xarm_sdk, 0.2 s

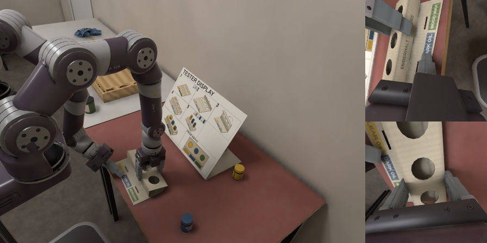R 371 -197 837, -9 3 -100, 96 -27 -9, 75. L 297 -109 819, 37 -68 -63, -76 18 -63, 0. Base. Camera -4 -692 1586, 58 53 -63, 70 -71 5
right.set_servo_cartesian([370.9, -196.9, 837.2, -174.7, -0.3, 74.4])
right.set_gripper_position(674)
left.set_servo_cartesian([297.4, -108.7, 819.1, -135.2, -26.6, -127.1])
left.set_gripper_position(0)
base.move(0.0, 0.0, 0.0)

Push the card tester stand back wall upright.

right.set_servo_cartesian([364.8, -195.2, 835.4, -173.4, -0.1, 74.7])
right.set_gripper_position(618)
left.set_servo_cartesian([297.6, -108.5, 810.6, -136.3, -26.5, -126.4])
left.set_gripper_position(1)
base.move(-0.1, 0.1, 0.0)
